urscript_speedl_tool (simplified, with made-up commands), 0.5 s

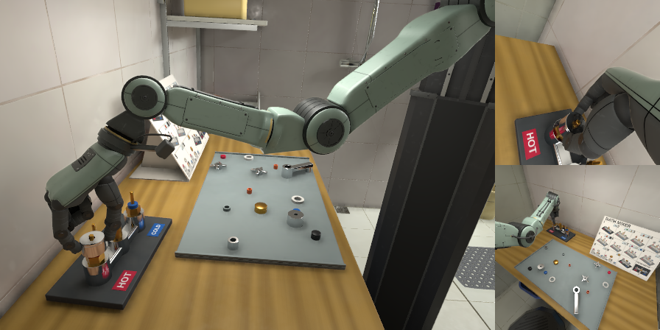R -257 350 433, -2 100 1, -77 0 -63, 21, tips 20 27 149, 20 80 150, 8 54 76, -14 51 68. Base. Camera 456, 2 41 91, 100 -5 0

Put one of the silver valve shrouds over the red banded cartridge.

speedl(in_tool([0.000, 0.000, 0.040, 0.00, 0.00, 0.00]), a=5)
rq_move(243)
set_thumb([0.000, 0.000, 0.000])
set_index([0.000, 0.000, 0.000])
set_middle([0.000, 0.000, 0.000])
set_ring([0.000, 0.000, 0.000])
set_base([0.000, 0.000, 0.000])
